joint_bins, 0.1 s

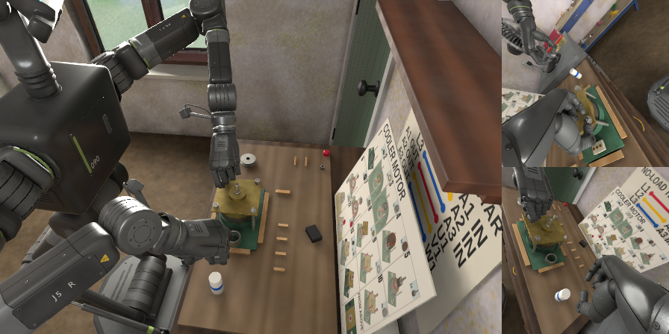R joints 119 71 -109 129 85 -56 26, 394 -214 164, 0 0 -100, 82 58 -1, 9, tips 17 30 106, 18 65 108, 6 43 74, -10 40 66, -21 39 59. L joints 116 41 -120 123 101 -31 -16, 366 49 103, 12 0 -99, -4 100 0, 9, tips 18 -29 107, 17 -65 108, 7 -43 72, -10 -41 62, -22 -40 55. Torso joints 290. Base. Camera 546 -530 744, -13 70 -70, 99 15 -3

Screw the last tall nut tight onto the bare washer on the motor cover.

128 128 128 128 128 128 128 24 128 128 128 128 128 128 128 128 128 128 128 128 128 128 128 129 129 131 128 131 125 126 24 128 128 128 128 128 128 128 128 128 128 128 128 128 128 128 128 128 128 128
